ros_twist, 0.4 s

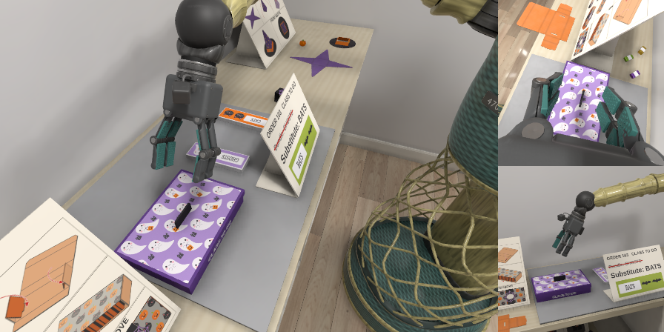R 840 79 211, 27 48 -83, 87 -50 0, 70. Base. Camera 760 438 561, -7 -70 -71, -99 12 -2

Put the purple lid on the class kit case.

twist: {linear: {x: -0.141, y: -0.014, z: 0.086}, angular: {x: 0.00, y: 0.00, z: 0.00}}
gripper: {position: 0.070}
cmd_vel: {linear: {x: 0.000, y: 0.000}, angular: {z: 0.000}}
